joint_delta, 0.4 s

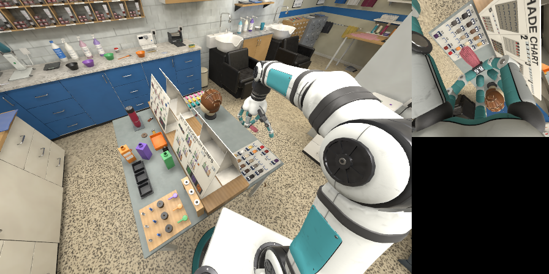R joints -26 15 91 0 74 -38, 541 232 429, 0 0 -100, 43 90 0, 93, tips 0 -119 127, 17 -3 143, 14 18 147, -14 18 146, -17 -3 143. Torso joints 762. Base. Head 25 50. Camera 15 219 904, 58 27 -77, 42 -91 0

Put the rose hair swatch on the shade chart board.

R499498502499500501501t500500500i486501493m500500500r500500500l513500493 B532482500
